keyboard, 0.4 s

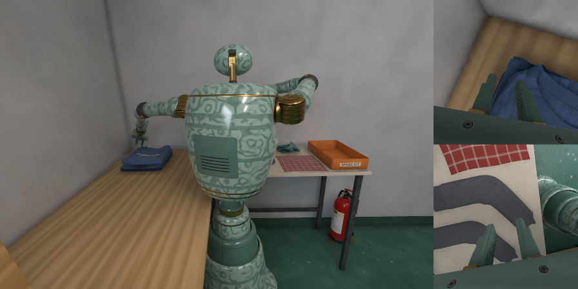R 278 299 1259, 7 99 -12, -3 -12 -99, 30. L -613 454 1499, -37 84 41, 93 33 17, 29. Base. Camera 1357, -1 31 95, 100 4 0

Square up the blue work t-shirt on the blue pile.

L> d23 r54 s17 i1 q12 l7 z22
